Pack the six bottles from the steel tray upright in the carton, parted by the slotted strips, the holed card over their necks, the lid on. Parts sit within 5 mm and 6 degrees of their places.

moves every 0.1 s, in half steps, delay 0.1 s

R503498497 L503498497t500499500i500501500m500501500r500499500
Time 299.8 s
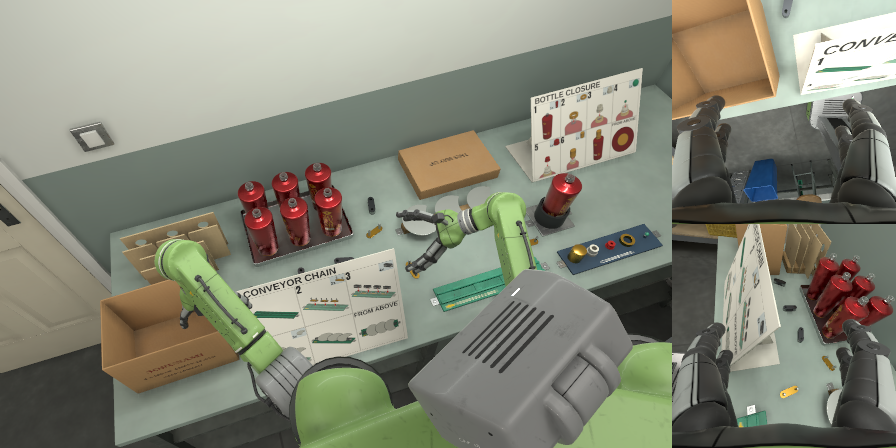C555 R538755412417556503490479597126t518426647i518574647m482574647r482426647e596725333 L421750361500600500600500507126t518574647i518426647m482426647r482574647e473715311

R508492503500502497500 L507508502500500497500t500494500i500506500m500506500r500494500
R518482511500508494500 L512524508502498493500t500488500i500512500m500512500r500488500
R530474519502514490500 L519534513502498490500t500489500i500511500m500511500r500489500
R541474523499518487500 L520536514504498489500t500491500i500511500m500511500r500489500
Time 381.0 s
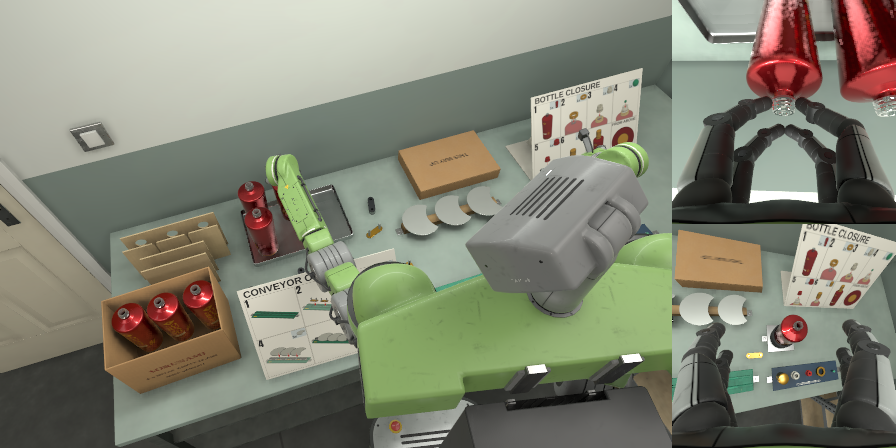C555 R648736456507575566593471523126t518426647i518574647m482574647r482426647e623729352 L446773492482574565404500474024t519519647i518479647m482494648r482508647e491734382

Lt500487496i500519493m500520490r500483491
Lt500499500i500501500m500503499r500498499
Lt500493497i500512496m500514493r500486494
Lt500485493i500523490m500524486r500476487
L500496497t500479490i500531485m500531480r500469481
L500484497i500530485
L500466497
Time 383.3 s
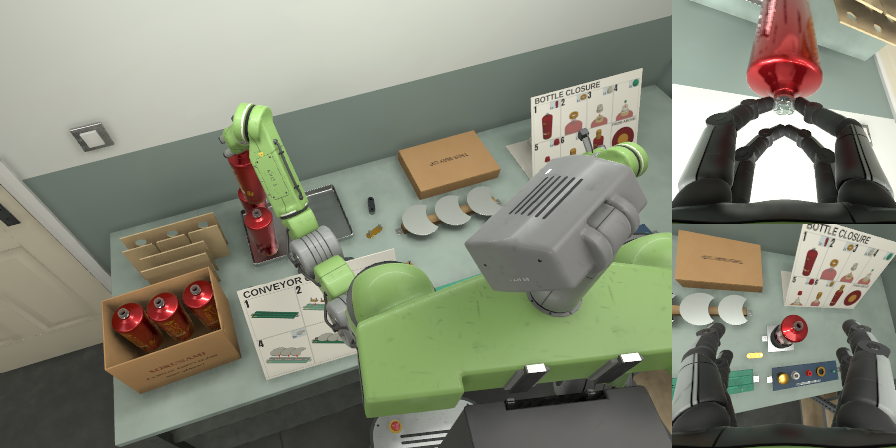C555 R648736456507575566593471523126t518426647i518574647m482574647r482426647e623729352 L426713463460574554420500440018t519517646i518482646m482496647r482506646e483717380

L433494386500456500500
L433494386497456500500
L433494386497456500500
L433494386499458498500
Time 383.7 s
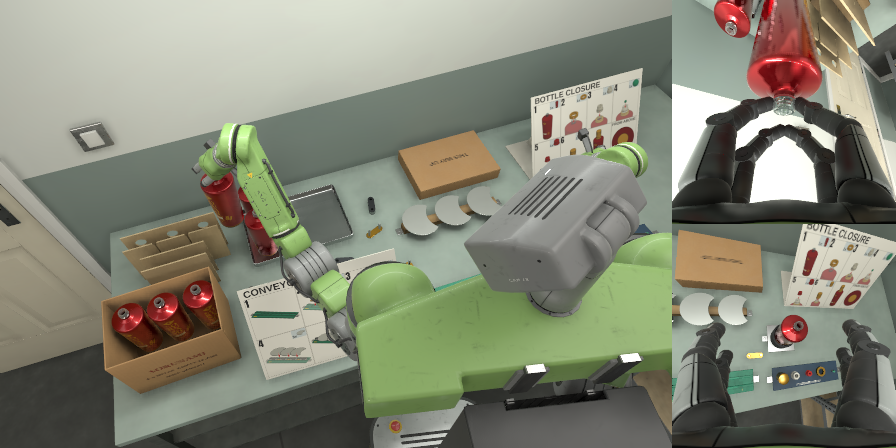C555 R648736456507575566593471523126t518426647i518574647m482574647r482426647e623729352 L411713440446574539442501419018t519517646i518482646m482496647r482506646e480721372

L433496386500458500500
L433494386498456501500
L433496386498456501500
L434494388500458500500
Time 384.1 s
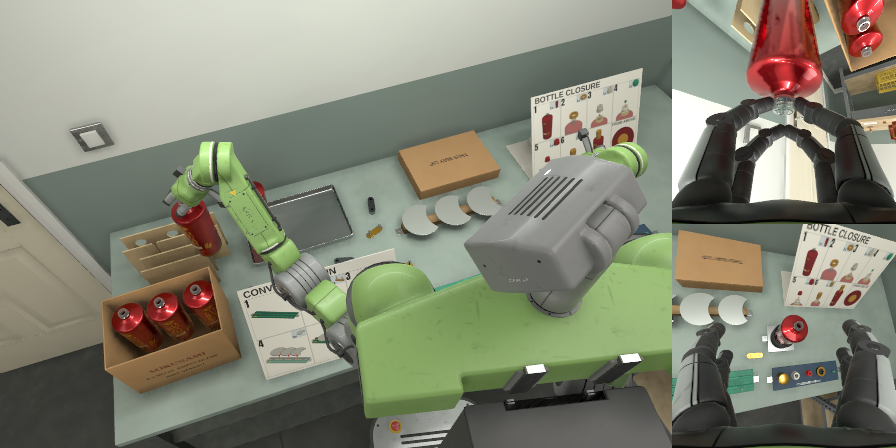C555 R648736456507575566593471523126t518426647i518574647m482574647r482426647e623729352 L396713417436574521469501405018t519517646i518482646m482496647r482506646e475722366

L436494389500458500500
L436492389500458500500
L436494389498458501500
Re500498503 L436494389498458501500e458486479
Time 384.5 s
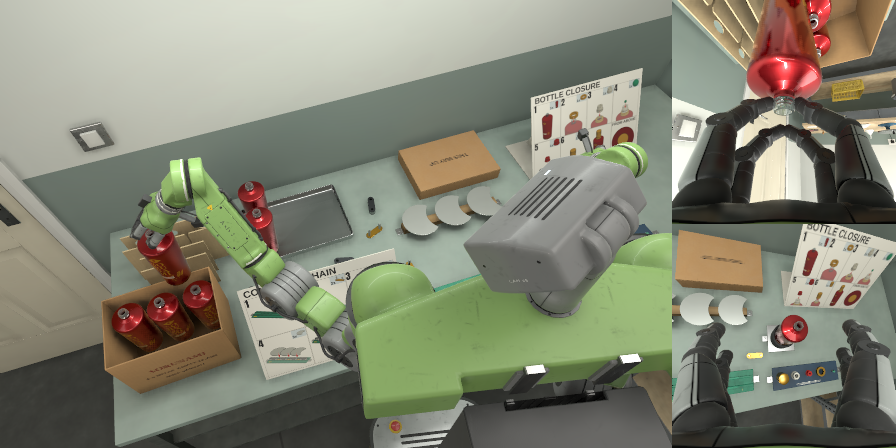C555 R648736456507575566593471523126t518426647i518574647m482574647r482426647e623729352 L382713393433574502498501400018t519517646i518482646m482496647r482506646e469720359

L438494392500458500500e456484480
L442492397500460500500
L448494407500464500500
L454494416498468501500
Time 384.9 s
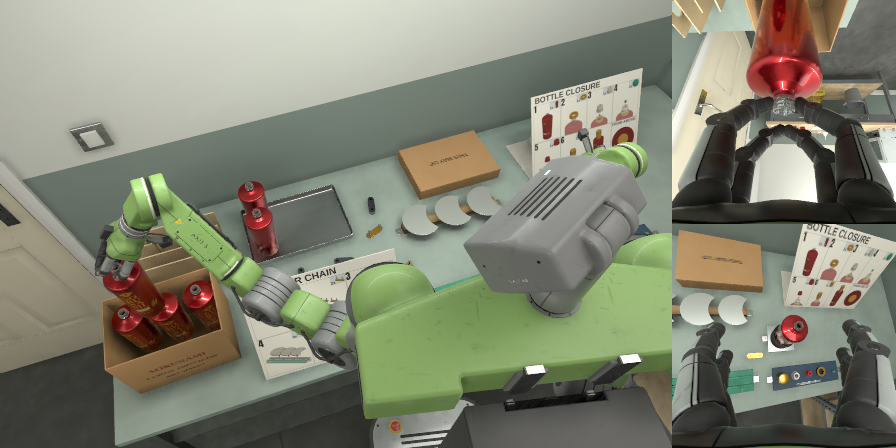C555 R648736456507575566593471523126t518426647i518574647m482574647r482426647e623729352 L368713371436575482527500404018t519517646i518482646m482496647r482506646e460716354

L464494431498474501500
L471492445498480501500
L482492460501486502500
L488496471501490502500
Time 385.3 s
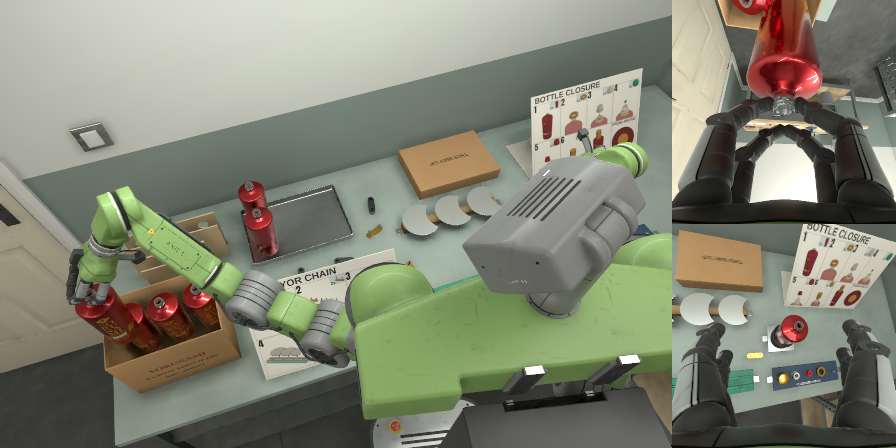C555 R648736456507575566593471523126t518426647i518574647m482574647r482426647e623729352 L359714356441574469546499411018t519517646i518482646m482496647r482506646e454712351

L496508483500494500500
L498520489500496500500i501529485
L500518494i501529485
Li501529485
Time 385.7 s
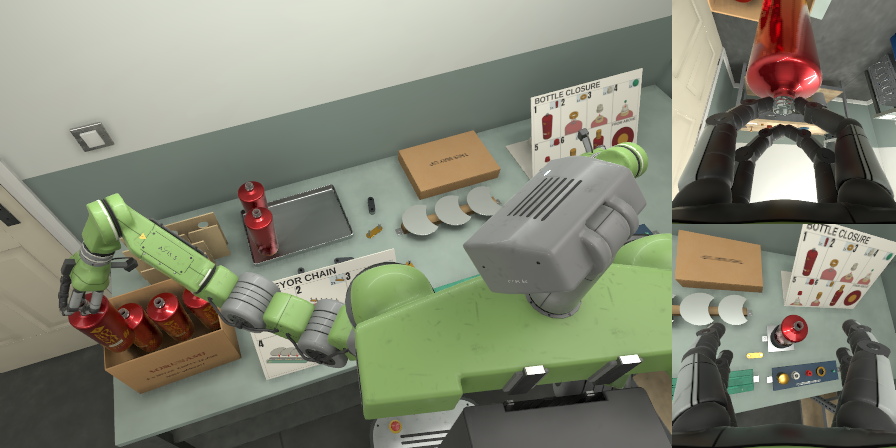C555 R648736456507575566593471523126t518426647i518574647m482574647r482426647e623729352 L356716351443575466550500414018t519517646i518482646m482496647r482506646e453712349

Li501529485
Li501529485
Li501529485
Li501529485
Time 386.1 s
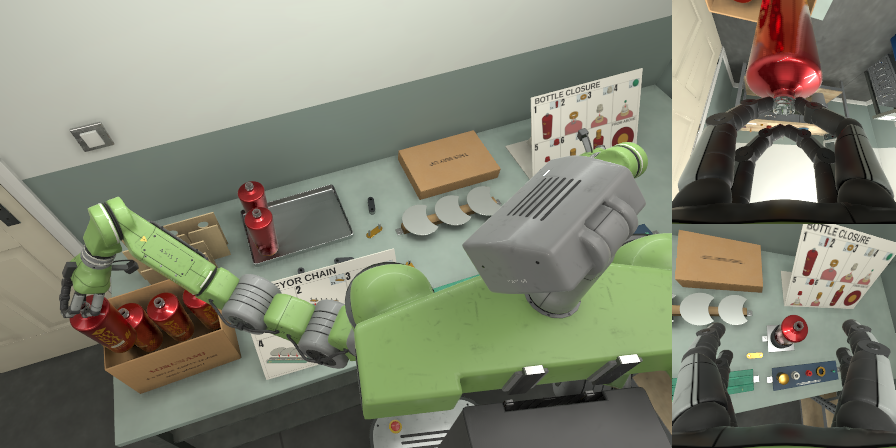C555 R648736456507575566593471523126t518426647i518574647m482574647r482426647e623729352 L356718351442574466551500414018t519517646i518482646m482496647r482506646e453712349

L506492498i501529485
L509492498i502529485
Li502529485
Li502529485
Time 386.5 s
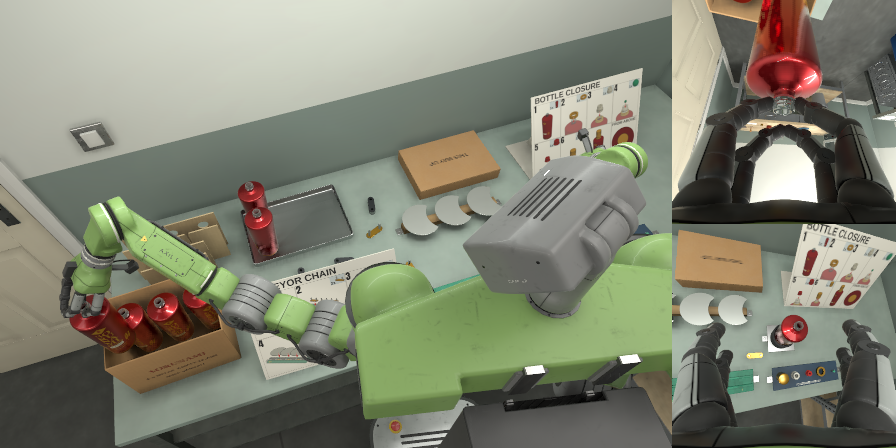C555 R648736456507575566593471523126t518426647i518574647m482574647r482426647e623729352 L356717351442574466551500414018t519517646i518482646m482496647r482506646e453712349

Li502529485
Li502529485
L505508496i502529485
L505536496i502529485
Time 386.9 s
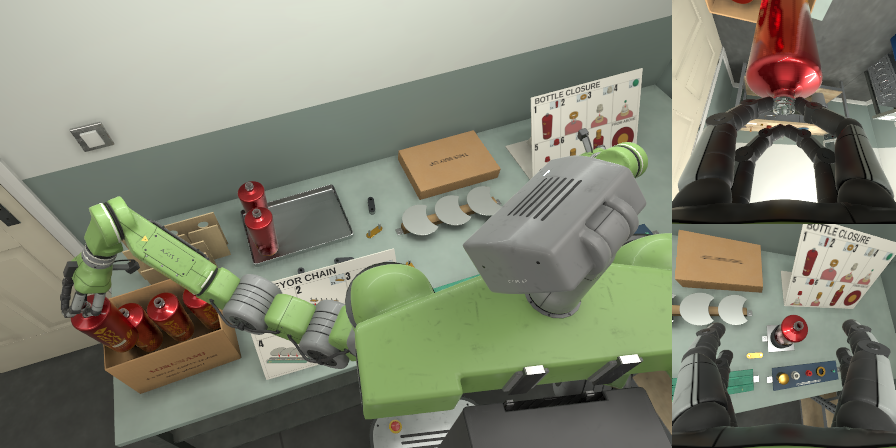C555 R648736456507575566593471523126t518426647i518574647m482574647r482426647e623729352 L356717351442574466551500414018t519517646i518482646m482496647r482506646e453713349

L505564496i502529485
L505582496i502529485
L502592496i502529485
L503596495i502529485
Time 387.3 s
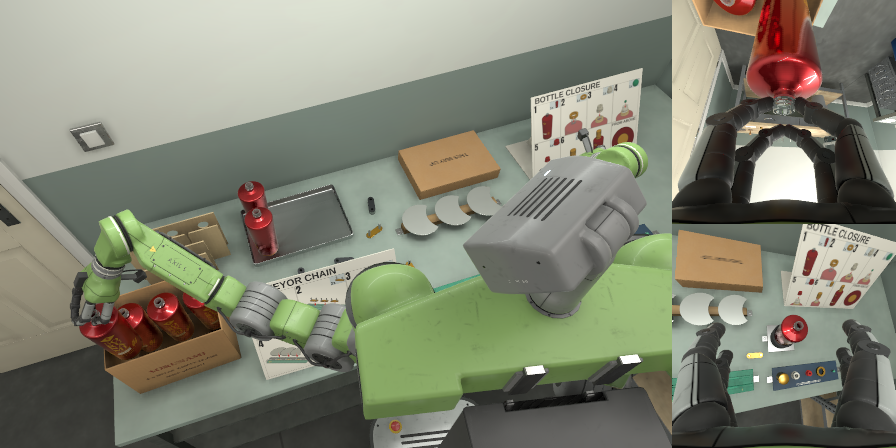C555 R648736456507575566593471523126t518426647i518574647m482574647r482426647e623729352 L356730351442574466551500414018t519517646i518482646m482496647r482506646e456720348

L503592495i502529485
L505594496i502529485
L505588496i502529485
L505580496i502529485
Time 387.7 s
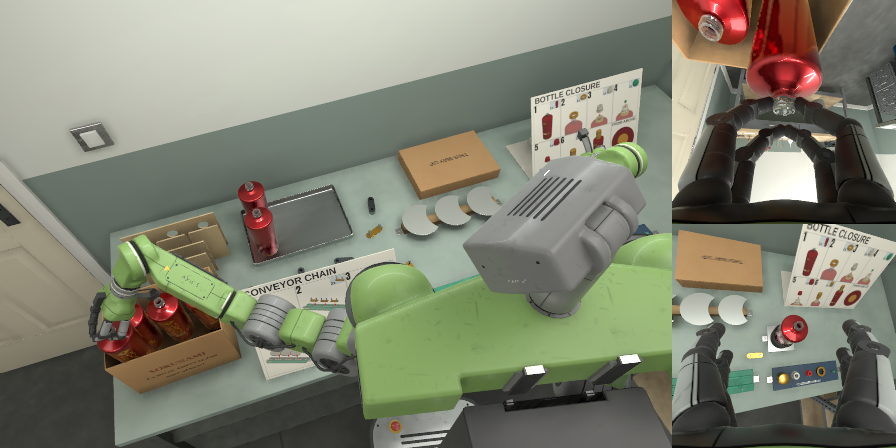C555 R648736456507575566593471523126t518426647i518574647m482574647r482426647e623729352 L356751350443574466551500414018t519517646i518482646m482496647r482506646e460730346

L503568497i502529485
L504562499i502529485
L504548499i502529485
L504534499i502529485
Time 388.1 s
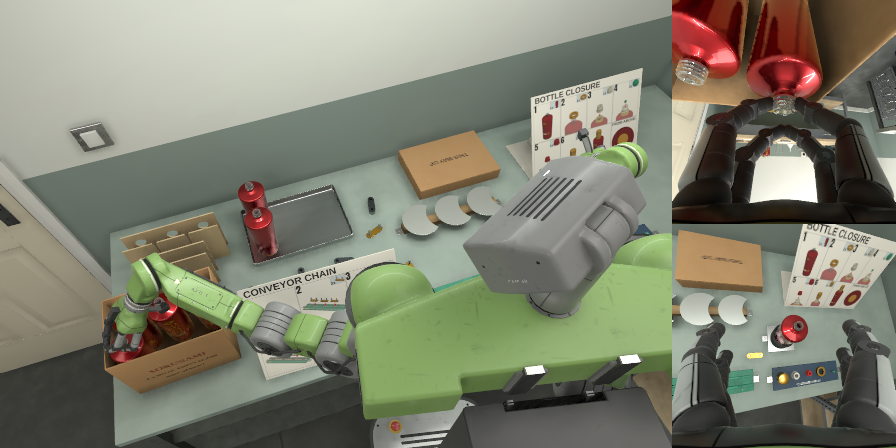C555 R648736456507575566593471523126t518426647i518574647m482574647r482426647e623729352 L356767350443574466551500414018t519517646i518482646m482496647r482506646e463736345

L504516499i502529485
Li502529485
Lt499480491i502529486
Li502529486
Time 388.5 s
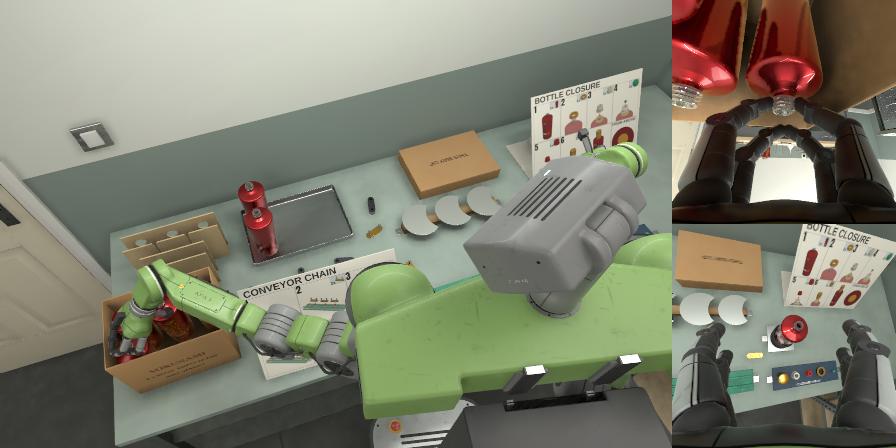C555 R648736456507575566593471523126t518426647i518574647m482574647r482426647e623729352 L356773350442574466551500414018t519517646i518482646m482496647r482506646e464737344

Li502529486
L502500499t500490496i501516494m500516491r500484492
L503500497498500501500t501500500i500501500m500501500r500499500
Lt500501500i500499500m500499500r500501500
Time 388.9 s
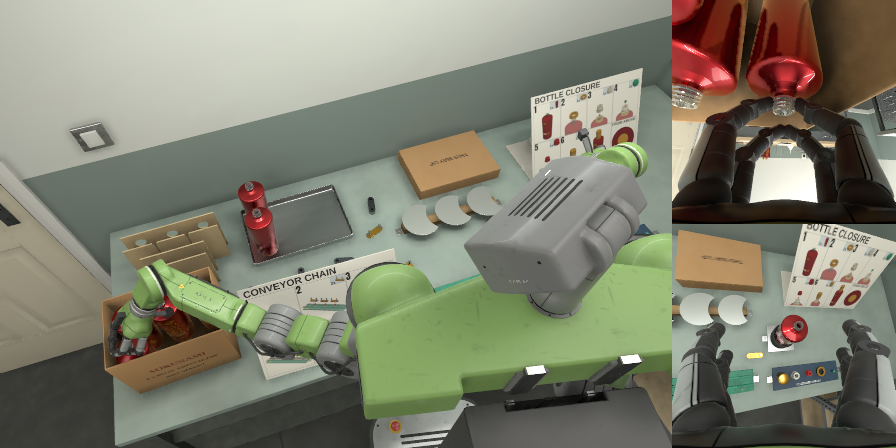C555 R648736456507575566593471523126t518426647i518574647m482574647r482426647e623729352 L356773350442574466551500414018t518517646i518482646m482496647r482506646e464737344

Lt500501500i500499500m500499500r500501500
Lt500502499i500499499m500499499r500501499
Lt500503499i500498499m500498499r500502499
Lt500508501i500492500m500489500r500512500
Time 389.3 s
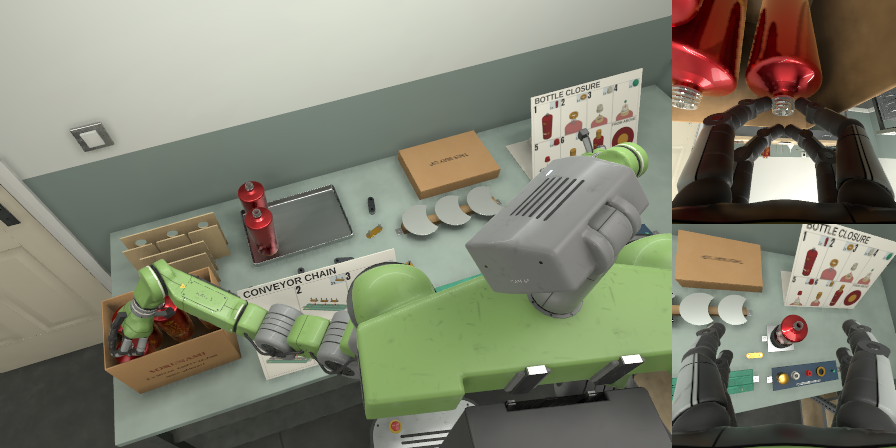C555 R648736456507575566593471523126t518426647i518574647m482574647r482426647e623729352 L356773350442574466551500414023t519519646i518479646m482494647r482509647e464737344

Lt500506501i500491500m500483500r500515500
Lt500503501i500495501m500485500
Lt500499500i500500501
Li500503500
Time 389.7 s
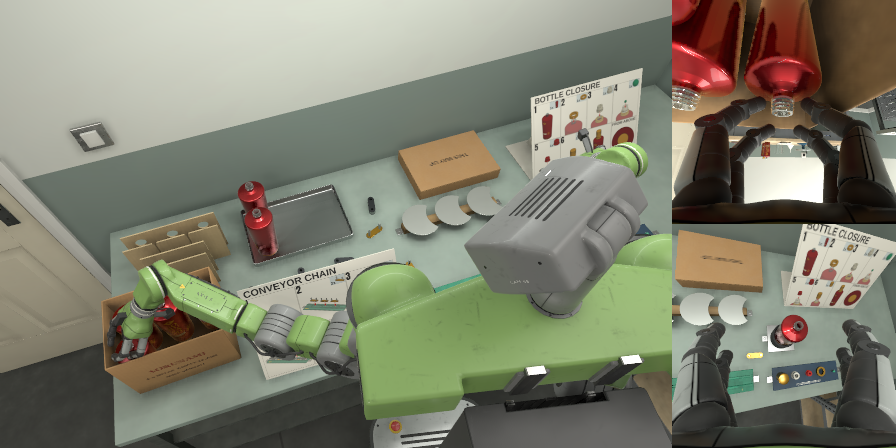C555 R648736456507575566593471523126t518426647i518574647m482574647r482426647e623729352 L356773350442574466551500414038t519526646i518472646m482480647r482521646e464737344

Li500504500
hold
hold
L502496499
L500498500
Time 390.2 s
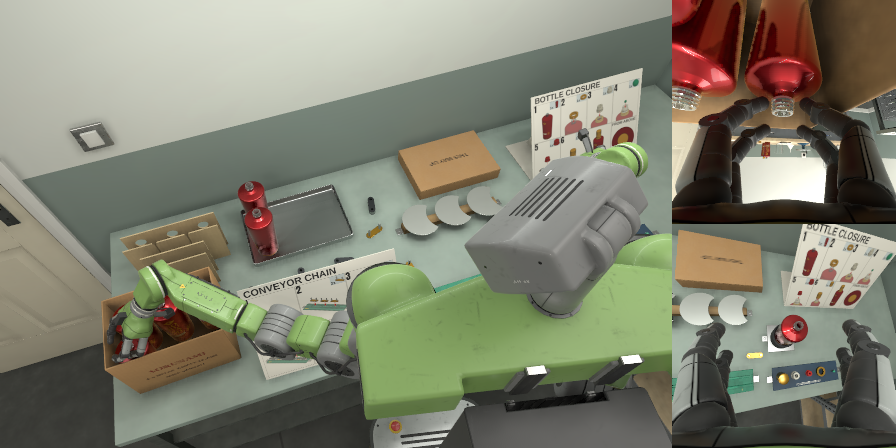C555 R648736456507575566593471523126t518426647i518574647m482574647r482426647e623729352 L356773350442574466551500414033t519524646i518476647m482476647r482524646e464737344

hold
L502498499
hold
hold
L502494499t500498500i500503500m500503500r500498500
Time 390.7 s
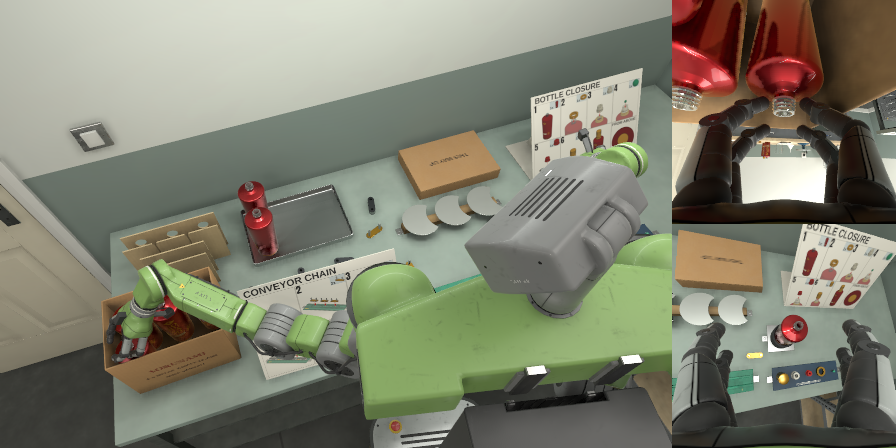C555 R648736456507575566593471523126t518426647i518574647m482574647r482426647e623729352 L356773350442574466551500414032t519524646i518476647m482476647r482524646e464737344

L503492500t500496500i500505500m500505500r500496500
Lt500496500i500505500m500505500r500496500
Lt500496500i500505500m500505500r500496500
Lt500496500i500505500m500505500r500496500
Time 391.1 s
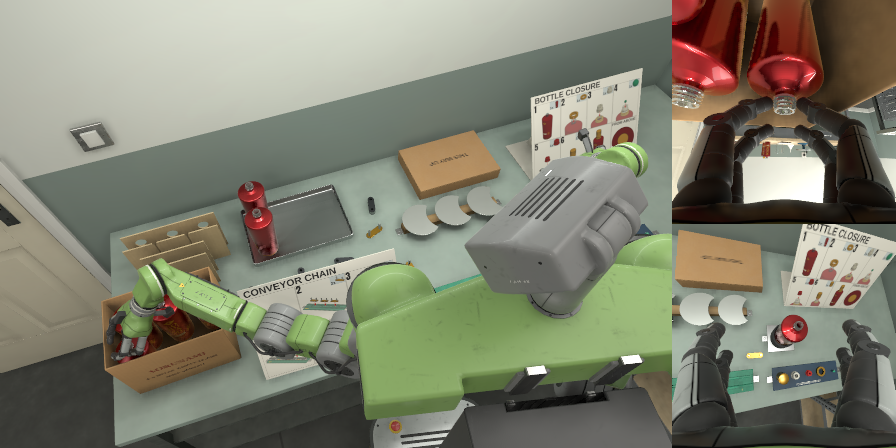C555 R648736456507575566593471523126t518426647i518574647m482574647r482426647e623729352 L356772350442574466551500414024t519520646i518480647m482481647r482520646e464737345

Lt500498500i500502500m500505500r500496500
Lt500501500i500500499m500505500r500496501
Lm500505500r500496500
Lm500505500r500495500
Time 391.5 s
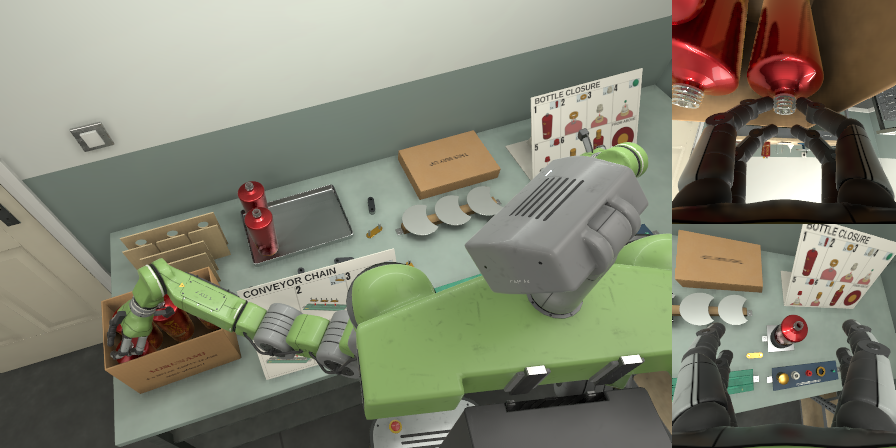C555 R648736456507575566593471523126t518426647i518574647m482574647r482426647e623729352 L356772350442574466551500414022t519520647i518481647m482486647r482516647e464737345

Lm500505500r500494500
Lm500505500r500495500
Li500499500m500505500r500495500
Lm500505500r500495500
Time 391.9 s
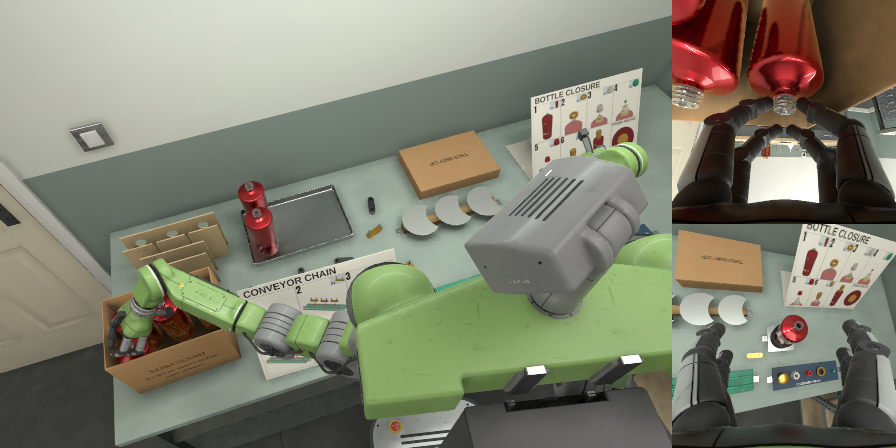C555 R648736456507575566593471523126t518426647i518574647m482574647r482426647e623729352 L356773350442574466551500414024t519520647i518481646m482492647r482510647e464737345

Lt500499500m500501500r500497500
Lt500491497i500512496m500512494r500488494
Lt500498500i500502500m500502499r500496499
Lt500498499i500502499m500504498r500496498
Lt500490496i500513495m500516492r500485492
Lt500482492i500525489m500527484r500474485
Lt500479490i500529486m500530480r500470481
Lt500480491m500529481
Lr500471482
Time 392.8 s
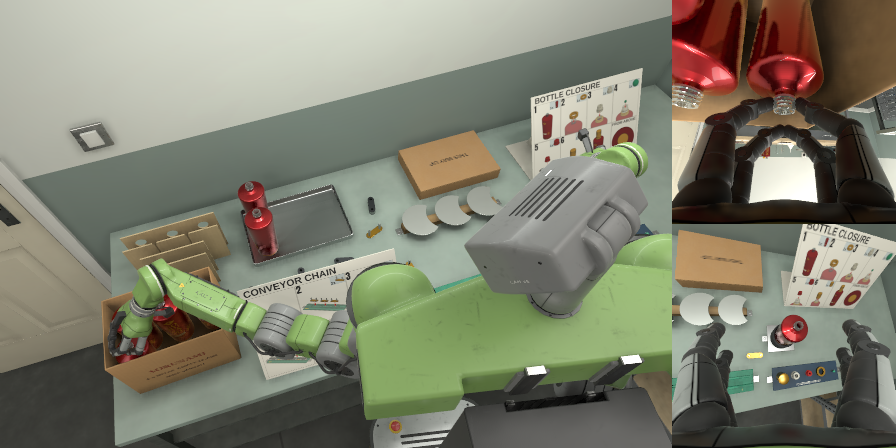C555 R648736456507575566593471523126t518426647i518574647m482574647r482426647e623729352 L356773350442574466551500414018t519517646i518483645m482496646r482506646e464737345

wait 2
L503492497
L503488497
L502486499
L502484499
hold
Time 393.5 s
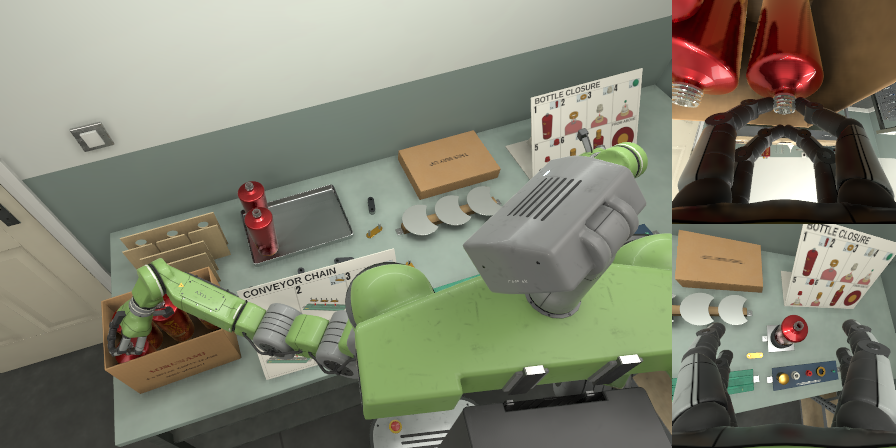C555 R648736456507575566593471523126t518426647i518574647m482574647r482426647e623729352 L356772350442574466551499414018t519517646i518483645m482496646r482506646e464737345

L503490497
L502492499
L500494497
L502490499
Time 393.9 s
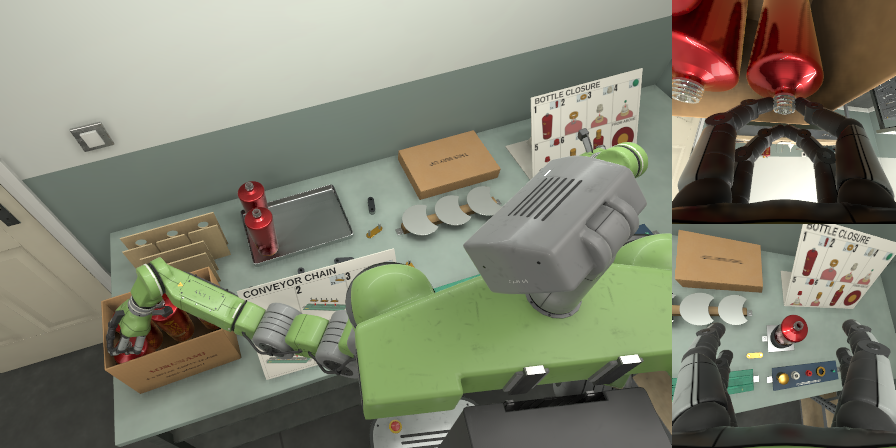C555 R648736456507575566593471523126t518426647i518574647m482574647r482426647e623729352 L355771350442574466551500414018t519517646i518483645m482496646r482506646e464737345

L502492499
L502494499
L503500497
L503502497
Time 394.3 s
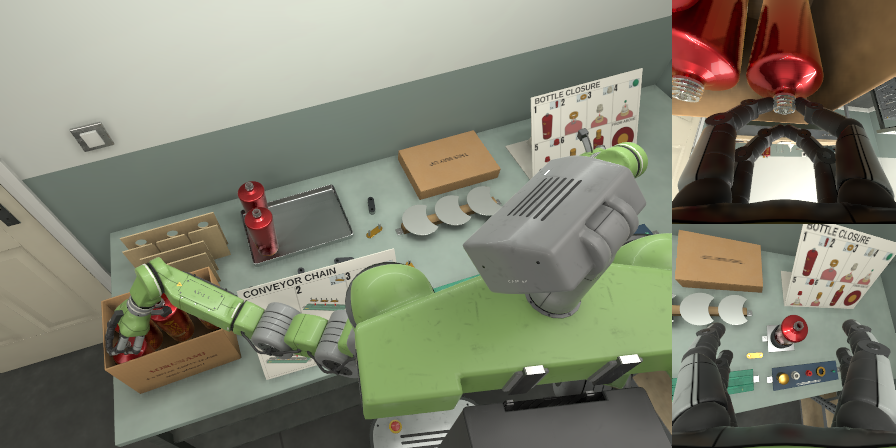C555 R648736456507575566593471523126t518426647i518574647m482574647r482426647e623729352 L355771350442574466551500414018t519517646i518483645m482496646r482506646e463736345

L504502499
L504500499
hold
hold
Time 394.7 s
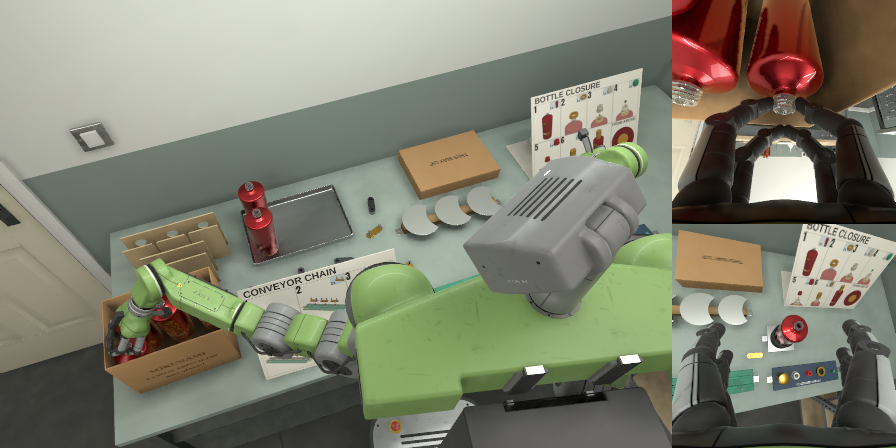C555 R648736456507575566593471523126t518426647i518574647m482574647r482426647e623729352 L355772350442574466551500414018t519517646i518483645m482496646r482506646e463736345

L503500497t500490496i500515494m500516492r500484492
Lt501500500i500501500m500501500r500499500
Lt500501500i500499500m500499500r500501500
L504498499t500501500i500499500m500499500r500501500
Lt500502499i500499499m500499499r500501499
Li500498499m500498499r500502499
Lt500506500i500494500m500490500r500510500
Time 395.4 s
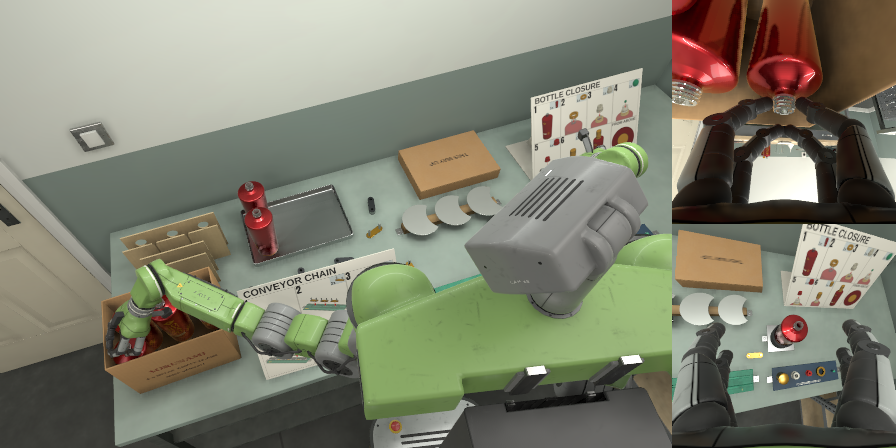C555 R648736456507575566593471523126t518426647i518574647m482574647r482426647e623729352 L355772350442574466551500414023t519520646i518480646m482493647r482508646e463736345

Lt499505501i500494501m500485500r500514500
Lt499502501i500497501
Lt499499501i500500501
Lt500498500i500502500
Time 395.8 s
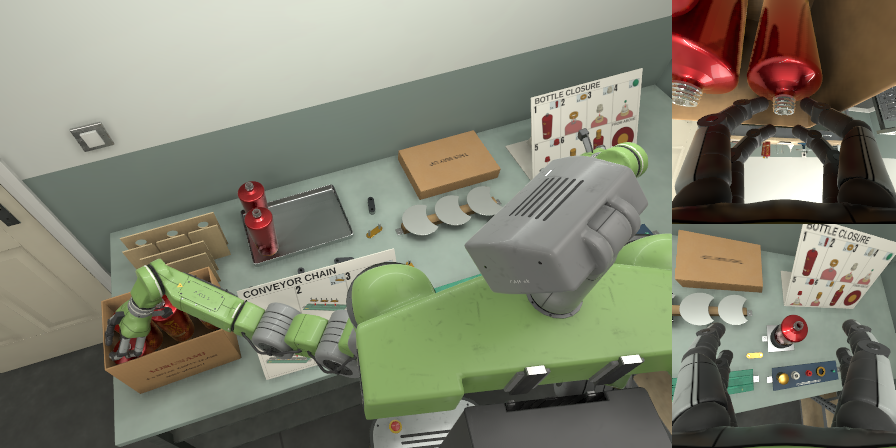C555 R648736456507575566593471523126t518426647i518574647m482574647r482426647e623729352 L355772350442574466551500414034t519525646i518475646m482481646r482520646e463736345

hold
L502496499t500503500i500498500m500495500r500504500
L502482499i500497500r500505500
L503464500
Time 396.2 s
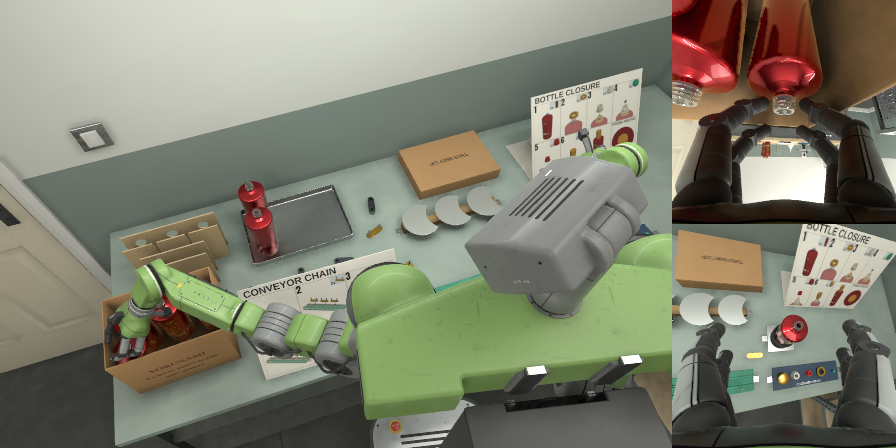C555 R648736456507575566593471523126t518426647i518574647m482574647r482426647e623729352 L355772350442574466551500414033t518525646i518475646m482476646r482524646e463736345

L509446508501504502500
L519440518500510500500t500501500
L530452538500518500500
L540470555499526498500
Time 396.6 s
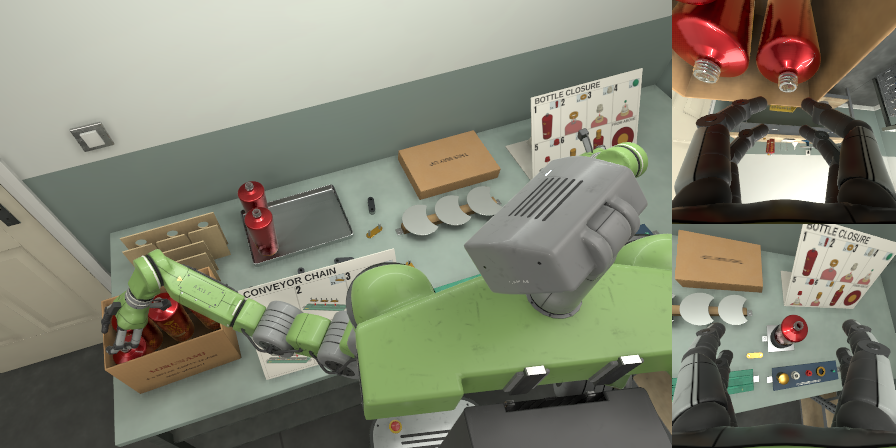C555 R648736456507575566593471523126t518426647i518574647m482574647r482426647e623729352 L356763352441574468548500412037t518526646i518473646m482474646r482527646e464735345

L554488575499534498500
Re499500498 L563494588499540498500e546534510
L568498597500544497500
L571498600500546497500
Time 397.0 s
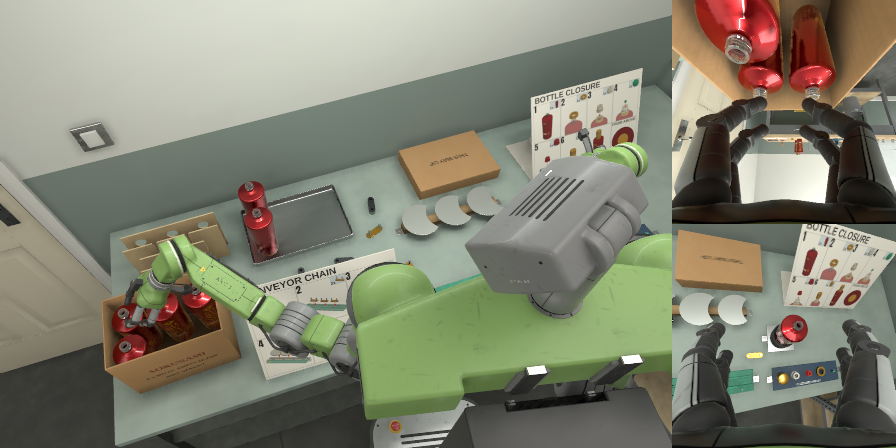C555 R648736456507575566593471523126t518426647i518574647m482574647r482426647e623728352 L368760370435574484522499402038t518527646i518473646m482473646r482527646e472740347

L572500602500548497500
L573500603500548497500
L573498603500548497500
L573498603499548496500
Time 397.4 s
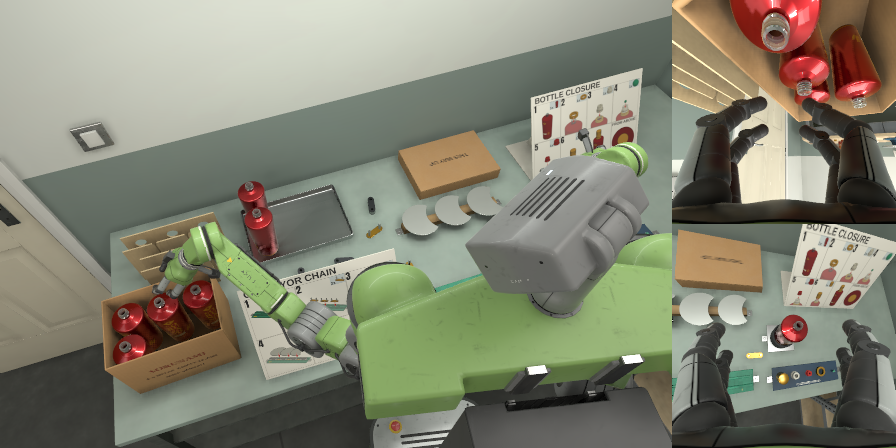C555 R648736456507575566593471523126t518426647i518574647m482574647r482426647e623728352 L383760392434575506489498401038t518527646i518473646m482473646r482527646e481745349

L571498603500548497500
L571500603500548497500
L573500603500548497500
L573498603500548497500
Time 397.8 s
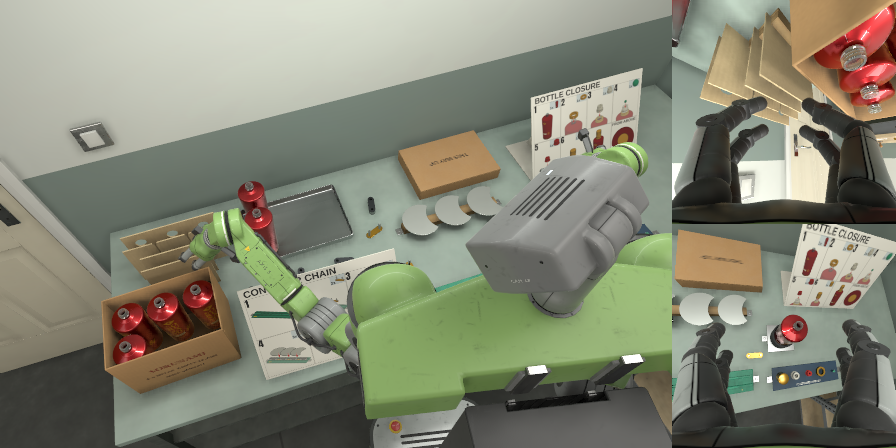C555 R648736456507575566593471523126t518426647i518574647m482574647r482426647e623728352 L398760415441576527456498410038t518527646i518473646m482473646r482527646e486746351

L572498602500548497500
L572498602500548497500
L571498600500546497500
L570500596500544497500
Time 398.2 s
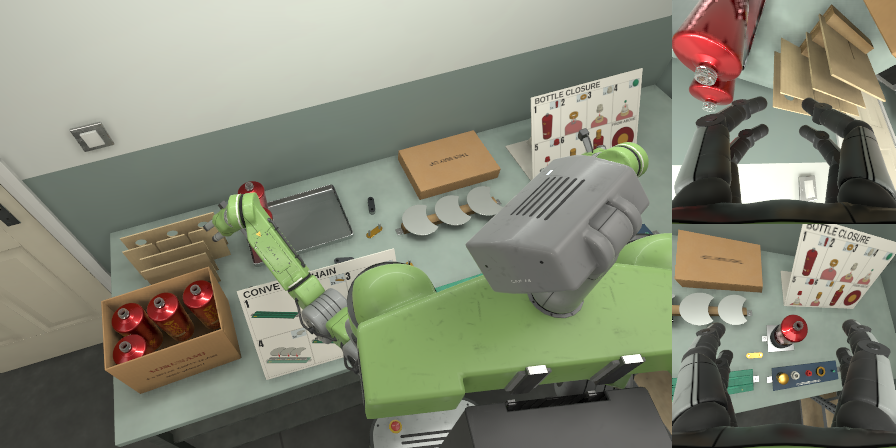C555 R648736456507575566593471523126t518426647i518574647m482574647r482426647e623728352 L413760437455578544429498430038t518527646i518473646m482473646r482527646e488744356

L561506582500540497500
L550516567500534497500
L536530548500524497500
L522536529502514499500
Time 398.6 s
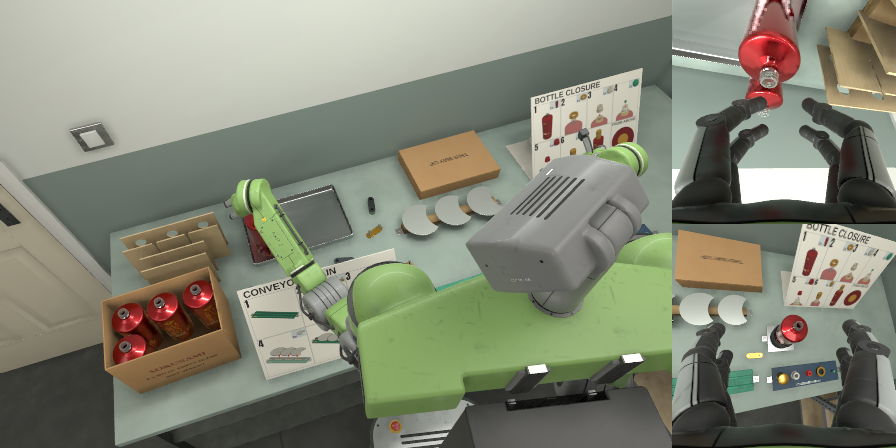C555 R648736456507575566593471523126t518426647i518574647m482574647r482426647e623728352 L425762452468578553414499449038t518527646i518473646m482473646r482527646e489742363

L512524514502508499500
hold
hold
hold
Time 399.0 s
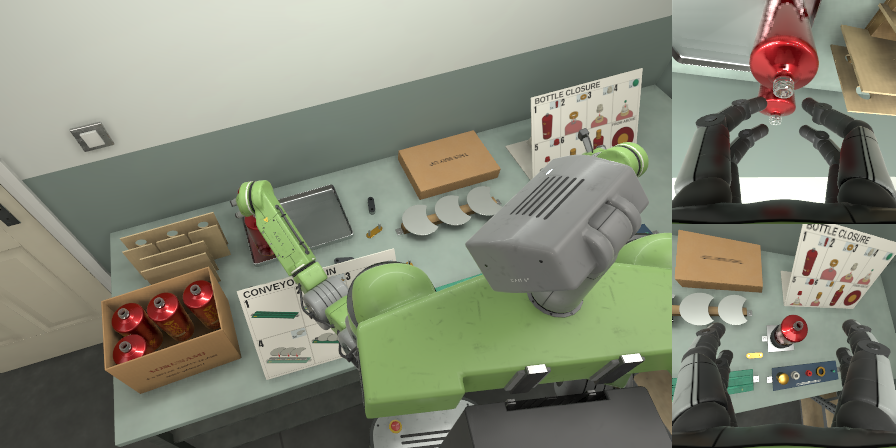C555 R648736456507575566593471523126t518426647i518574647m482574647r482426647e623728352 L428767456472579555410500456038t518527646i518473646m482473646r482527646e489742364

hold
L502514499t500498500i500502500m500502500r500498500
L503528500t500495500i500504500m500504500r500496500
L503530500i500504500
L502518499t500496500i500504500m500504500r500496500
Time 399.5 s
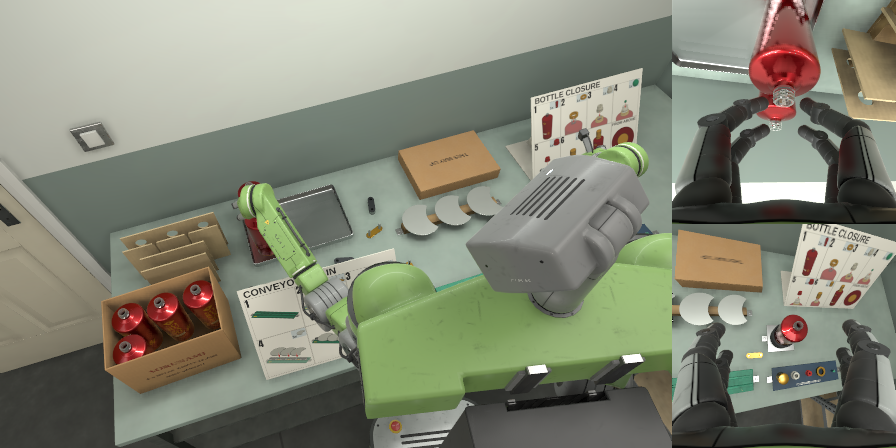C555 R648736456507575566593471523126t518426647i518574647m482574647r482426647e623728352 L428771457473579555410500456032t518524646i518476646m482476646r482525646e489743363

L500510497t500496500i500504500m500504500r500496500
Lt500496500i500504500m500504500
Lt500496500i500504500m500504500r500496500
Lt500496500i500504500m500504500
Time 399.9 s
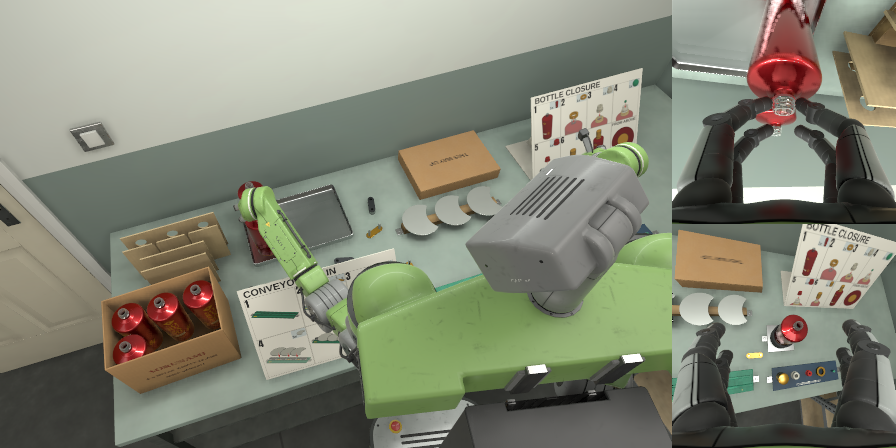C555 R648736456507575566593471523126t518426647i518574647m482574647r482426647e623728352 L428773457472579555410500456023t518519646i518480646m482480646r482521646e490744363

Lt500501500i500499500m500504501r500496501
Lt500501500i500499500m500504501r500496501
Lm500505500r500496500
Lm500506500r500494500
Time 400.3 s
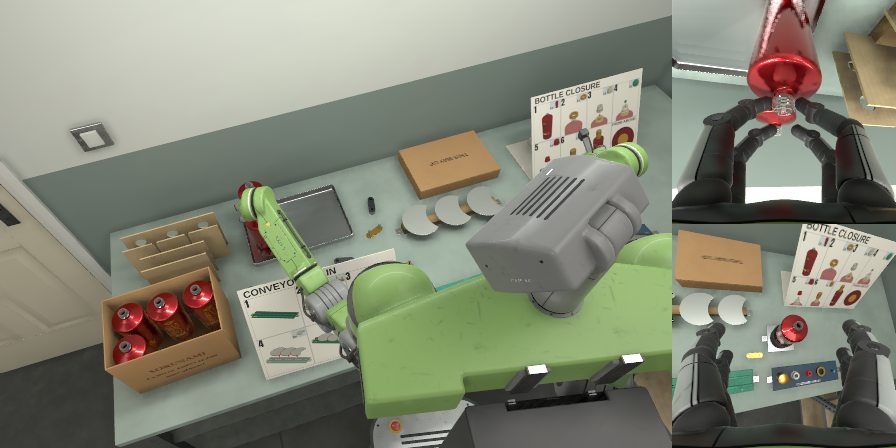C555 R648736456507575566593471523126t518426647i518574647m482574647r482426647e623728352 L428773457472579555410500456024t518519647i518479647m482485647r482516647e490744363

Lm500506500r500494500
Lm500506500r500495500
Lm500506500r500494500
Lm500505500r500494500
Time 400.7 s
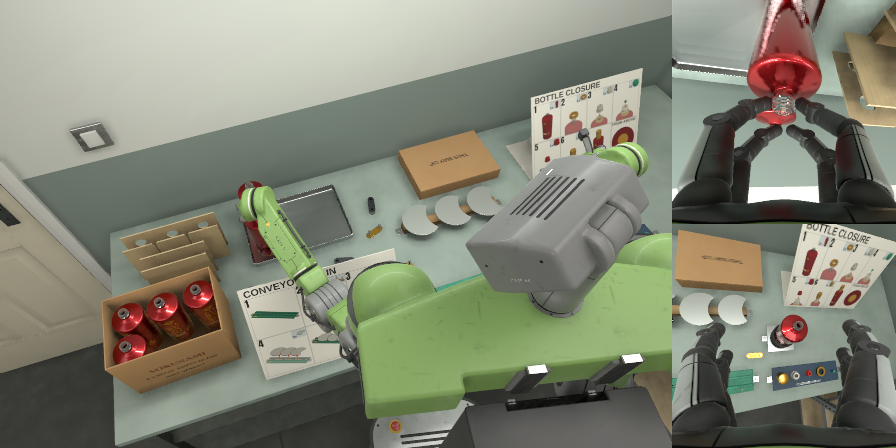C555 R648736456507575566593471523126t518426647i518574647m482574647r482426647e623728352 L428773457472579555410500456024t518519647i518479647m482492647r482510647e490744363

Lt500499500i500501500m500501500r500497500
Lt500490497i500513496m500512494r500489494
Lt500482493i500525490m500524486r500478487
Lt500478489i500532484m500531480r500471481
L503494497t500479490i500531485
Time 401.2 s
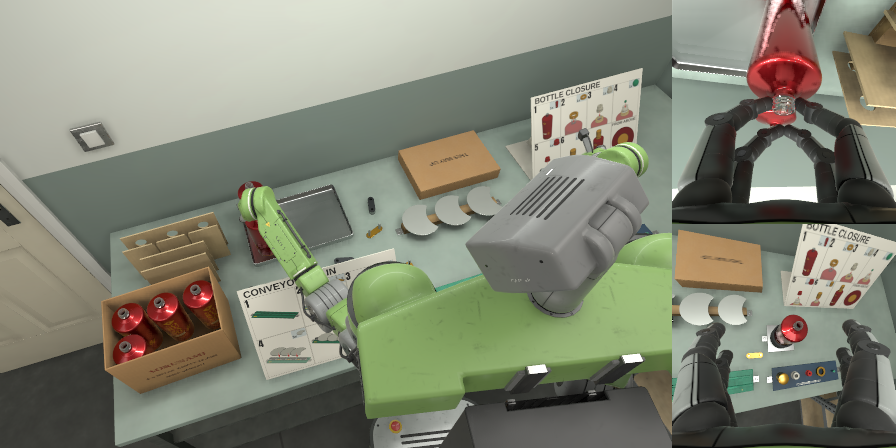C555 R648736456507575566593471523126t518426647i518574647m482574647r482426647e623728352 L428773457472579555410500456019t518517646i518481646m482495646r482506646e490744363

L502482496t500479490
L500466497
L499436496501498502500r500472483
L498410489
